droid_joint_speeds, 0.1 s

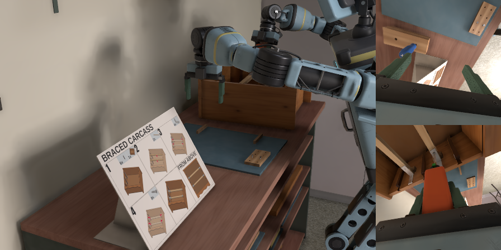R joints 145 80 -107 107 -65 86 145, 427 -393 296, 18 36 -91, -89 45 0, 42. L joints 124 16 -94 64 -78 97 -54, 587 116 273, 1 1 -100, -98 20 -1, 110. Torso joints 465. Base. Camera 327 1579 750, 20 -91 -36, -98 -21 -2

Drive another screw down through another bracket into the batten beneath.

[-0.01, 0.00, 0.00, 0.02, 0.00, -0.01, 0.01, 0.71, 0.00, 0.00, 0.00, 0.00, 0.00, 0.00, 0.00, 0.00, 0.000, 0.000, 0.000, 0.00]
